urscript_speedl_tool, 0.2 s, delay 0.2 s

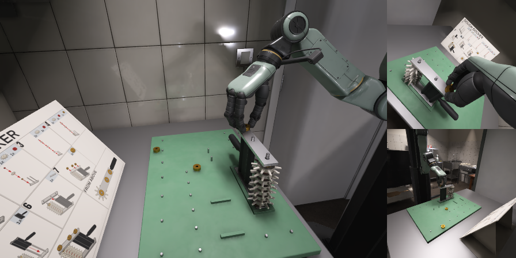R 140 228 462, 1 100 0, -92 0 -40, 17, tips 19 38 149, 31 75 150, 8 74 150, -14 51 67. Base. Camera 422, -2 46 89, 100 4 0

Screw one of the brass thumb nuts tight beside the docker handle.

speedl(in_tool([0.000, 0.000, 0.000, 0.02, 0.03, 1.16]), a=5)
rq_move(250)
set_thumb([0.000, 0.000, 0.000])
set_index([0.000, 0.000, 0.000])
set_middle([0.000, 0.000, 0.000])
set_ring([0.000, 0.000, 0.000])
set_base([0.000, 0.000, 0.00])
